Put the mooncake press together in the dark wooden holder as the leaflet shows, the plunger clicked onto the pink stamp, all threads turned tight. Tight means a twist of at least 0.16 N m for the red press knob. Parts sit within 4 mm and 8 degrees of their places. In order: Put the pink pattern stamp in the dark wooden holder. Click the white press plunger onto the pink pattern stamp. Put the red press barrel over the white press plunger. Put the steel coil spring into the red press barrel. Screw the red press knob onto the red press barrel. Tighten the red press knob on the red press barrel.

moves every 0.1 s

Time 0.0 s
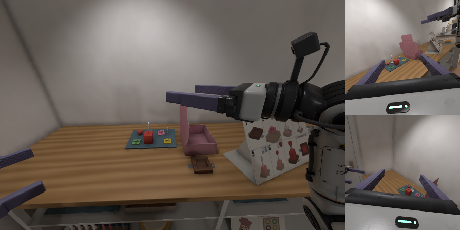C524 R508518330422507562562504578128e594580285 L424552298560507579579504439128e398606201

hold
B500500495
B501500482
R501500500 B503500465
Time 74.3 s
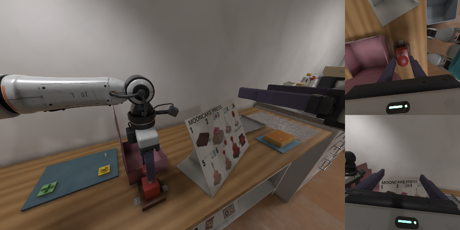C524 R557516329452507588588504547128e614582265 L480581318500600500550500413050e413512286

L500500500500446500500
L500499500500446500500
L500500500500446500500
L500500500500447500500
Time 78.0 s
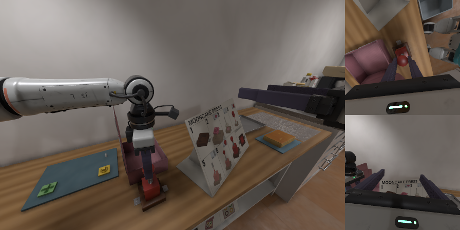C524 R557516329452507588588504547128e614582265 L480581318500600499523499403038e412514286

L500500500501554500500e499507503
L500500500500554500500
L500500501500554500500
L500500501501554500500
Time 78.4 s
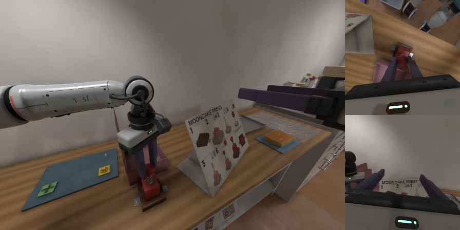C524 R557517329452507588588504547128e614583265 L480581318500600499435499424038e412518288

L500500500501554500500e500506502
L501500500500554500500
L501500500500554500500
L500500500500554500500
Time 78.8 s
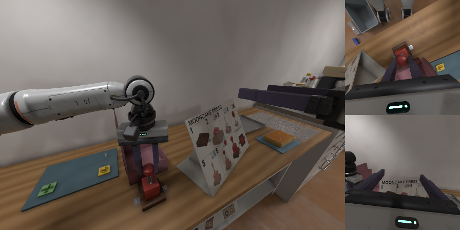C524 R557517329452507588588504547128e614583265 L480581318499600500400499497038e412522289

L500500500500554499500e499505501
L500500500500554500500
L501500500500551500500
L500500500500546500500
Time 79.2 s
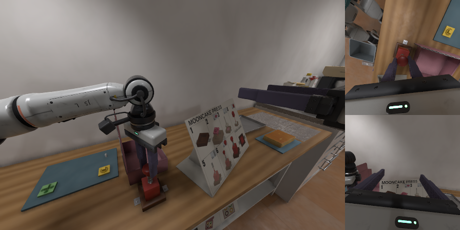C524 R557516329452507588588504547128e614583265 L480581318500600500428500570038e412525290

L500500500500533500500
L500500500500515500500
L500500500500504500500
hold
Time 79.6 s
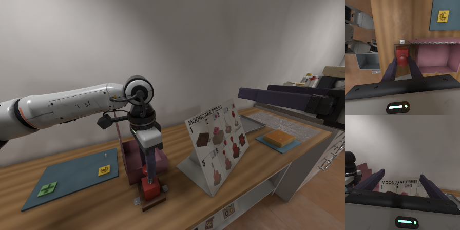C524 R557516329452507588588504547128e614583265 L480581318500600500445500584038e411526290

hold
L500500500500500500512
hold
hold
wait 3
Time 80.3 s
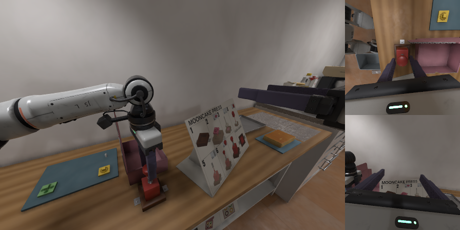C524 R557516329452507588588504547128e614583265 L480581318500600500445500584050e411526290

L500500500500493500500
L500500500500482500500
L500500500500468500500
L500500500500455500500e500492498
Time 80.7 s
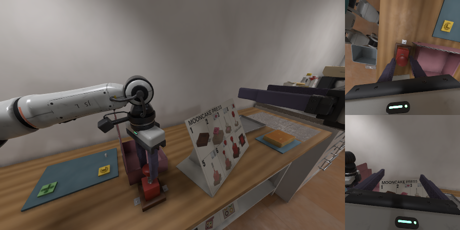C524 R557516329452507588588504547128e614583265 L480581318500600500424500565050e411525290

L500500500500449500500
L500500500500447500500
L500500500500446500500
L500500500500446500500e500491497
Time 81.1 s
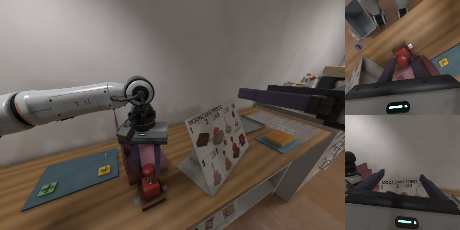C524 R557517329452507588588504547128e614583265 L480581318499600500401499490050e412522289

L500500500500446499500
L500500500500446499500
L500500500500446500500
L500500500500446500500e502489497
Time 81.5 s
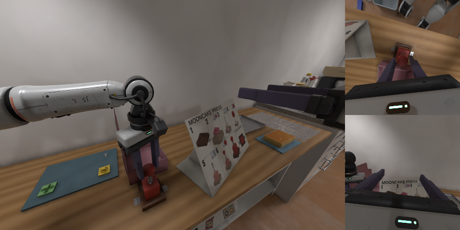C524 R557516329452507588588504547128e614582265 L480581318500600500441500419050e412519288

L501499500500446500500
L500500499500446500500
L500500500500446500500
L500500500500446500500e501488495
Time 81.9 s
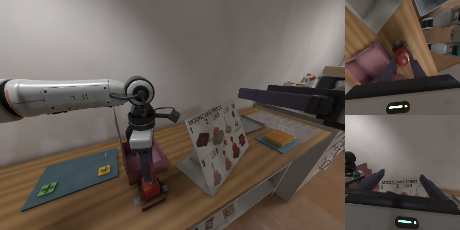C524 R557517329452507588588504547128e614583265 L480581318500600500520500402050e412514287

L500500500500447500500
L500500500500447500500
L500500500500446500500
L500499500500446500500
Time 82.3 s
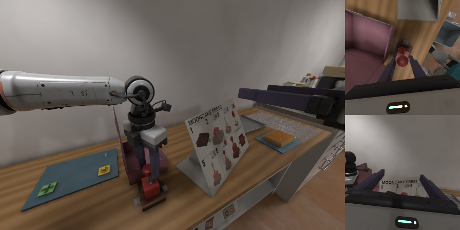C524 R557517329452507588588504547128e614583265 L480581318500600499580500440050e413509285

L500500500501446500500e503486494
L500500500501446500500
L500500500500446500500
L500500500499446500500
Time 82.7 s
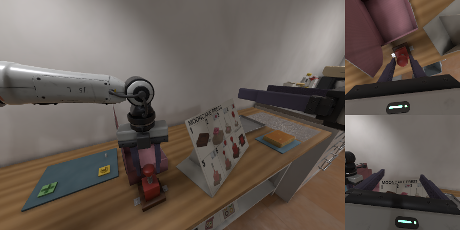C524 R557517329452507588588504547128e614583265 L480581318500600500596500529050e415504282

L500500500500452500500e506487493
L500500500500463500500
L500499500500476500500
L500500500500490500500
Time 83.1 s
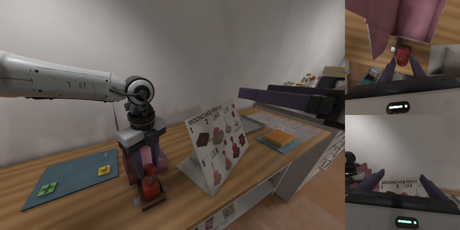C524 R557516329452507588588504547128e614582265 L480581318500600500564500577050e417500280

hold
L500500500
L500500500500500500485
hold
hold
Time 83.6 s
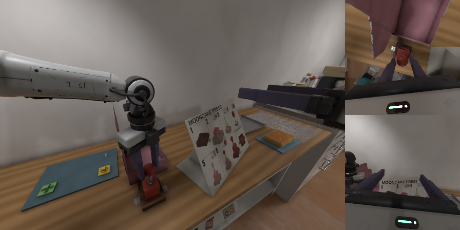C524 R557516329452507588588504547128e614583265 L480581318500600500562500578050e417499280

hold
hold
hold
L500500500500507500500
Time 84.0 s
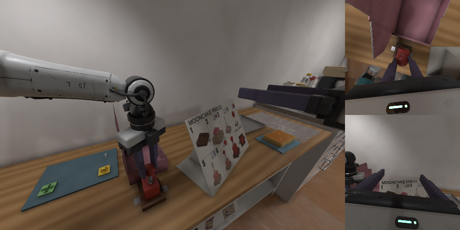C524 R557516329452507588588504547128e614583265 L480581318500600500562500578039e417499280

L500500500500519500494
L500500500500533500500
L500500500500545500500
L500500500500551500500
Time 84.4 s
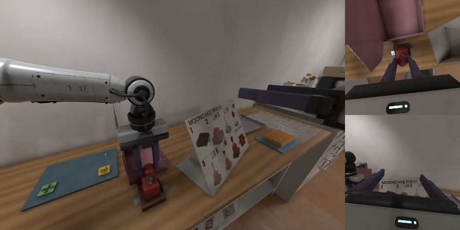C524 R557516329452507588588504547128e614583265 L480581318500600500591500541038e415503282

L500500500500554500500e496510505
L500500500500554500500
L500500500500554500500
L500500500500554500500
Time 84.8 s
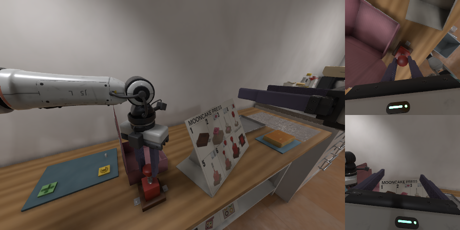C524 R557517329452507588588504547128e614583265 L480581318500600500587500451038e413509284

L499500501500554500500
L500500501500554500500e497509503
L500500500500554500500
L500500500500554500500
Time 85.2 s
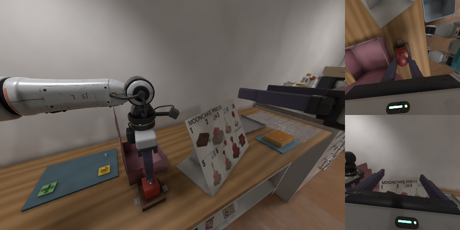C524 R557517329452507588588504547128e614583265 L480581318500600500522500402038e412514286

L500500500500554500500
L500500500500554500500
L500500500500554500500e499507502
L500500500500554500500
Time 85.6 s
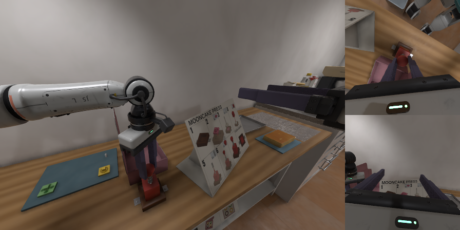C524 R557516329452507588588504547128e614582265 L480581318500600500442500418038e412518288

L500500500500554500500
L500500500500554500500
L500500500500554500500e500506502
L500500500500548500500
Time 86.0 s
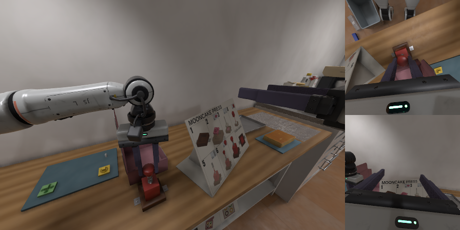C524 R557516329452507588588504547128e614582265 L480581318500600500401500486038e411522289

L500500500500538500500
L500500500500531500500
L500500500500528500500
L500500500500526500500
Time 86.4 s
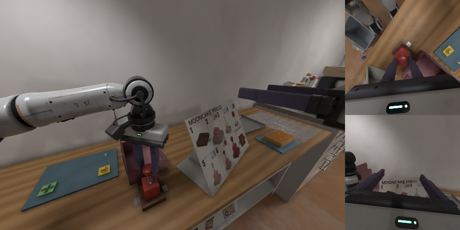C524 R557516329452507588588504547128e614583265 L480581318500600500406500533038e411524290

L500500500500524500500
L500500500500523500500
L500500500500522500500
L500500500500517500500
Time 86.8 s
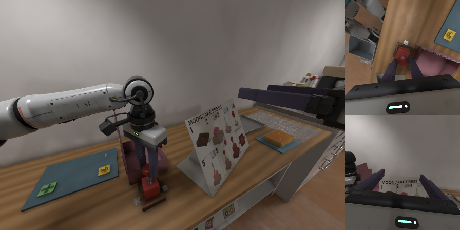C524 R557516329452507588588504547128e614583265 L480581318500600500418500558039e411526290

hold
hold
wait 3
L500500499
hold
